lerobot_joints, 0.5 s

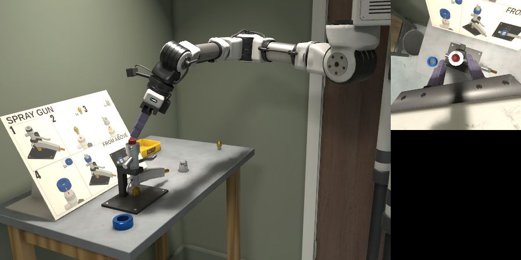R joints 35 94 -88 113 -112 74 60, 769 210 1006, 48 19 -86, 37 -93 0, 46. Torso joints 686. Base. Camera 273 1129 1284, 32 -91 -26, -94 -33 -3
{"j1.pos": 34.9, "j2.pos": 94.5, "j3.pos": -88.2, "j4.pos": 112.9, "j5.pos": -111.6, "j6.pos": 73.7, "j7.pos": 60.4, "grip.pos": 42, "t1.pos": 686.3, "forward.pos": 0.0, "left.pos": 0.0, "turn_left.pos": 0.0}

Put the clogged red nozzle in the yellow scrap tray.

{"j1.pos": 33.8, "j2.pos": 92.9, "j3.pos": -89.9, "j4.pos": 110.7, "j5.pos": -113.3, "j6.pos": 71.8, "j7.pos": 59.5, "grip.pos": 42, "t1.pos": 686.3, "forward.pos": -0.2, "left.pos": 0.0, "turn_left.pos": 0.0}
